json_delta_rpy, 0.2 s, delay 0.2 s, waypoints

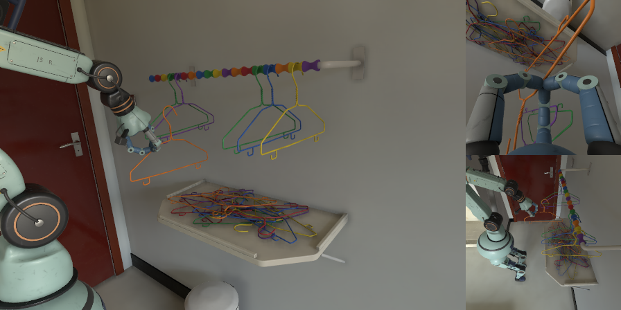R 299 4 292, 48 7 -87, -2 100 7, 1, tips 0 -9 133, 5 5 134, -7 6 133. Base. Camera -181 -710 490, 74 62 -27, 63 -78 -7

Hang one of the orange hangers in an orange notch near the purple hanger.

{"arm": {"position": {"x": 48.6, "y": 0.3, "z": 74.0}, "rotation": {"roll": -2.2, "pitch": 3.1, "yaw": -0.4}, "grip": 0.00, "thumb": {"thumb_x": 0.0, "thumb_y": 4.3, "thumb_z": -3.0}, "index": {"index_x": -5.2, "index_y": -5.1, "index_z": -4.9}, "middle": {"middle_x": 4.9, "middle_y": -4.2, "middle_z": -3.9}}, "base": {"forward": 0.1, "left": 0.2, "turn_left": 0.0}}
